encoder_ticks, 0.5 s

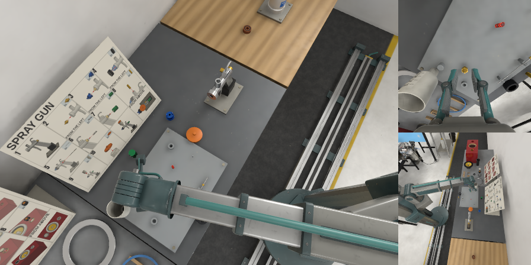R joints 28 86 103 118 0 -86 -111, 653 -315 68, 0 0 -100, -99 12 0, 30. Torso joints 655. Base. Camera 518 -224 856, -8 -31 -95, -96 26 0
2362,3030,103,118,2047,1067,790,30,655,0,0,2048

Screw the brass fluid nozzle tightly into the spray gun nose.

2349,3023,101,116,2047,1075,809,30,655,0,0,2048
